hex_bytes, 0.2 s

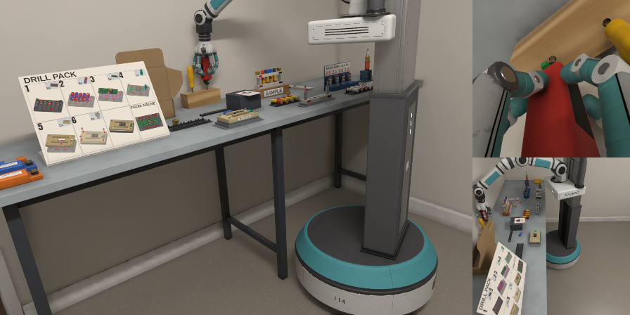R -163 205 1836, -5 100 7, -58 -8 81, 47, tips 0 -17 146, 25 -7 145, 23 31 146, -23 31 146, -26 -7 145. Base. Camera 1183, -3 34 94, 100 8 0

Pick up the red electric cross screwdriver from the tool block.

80181F698800800800CC6800800800800800800800800800800800800800800800800800800
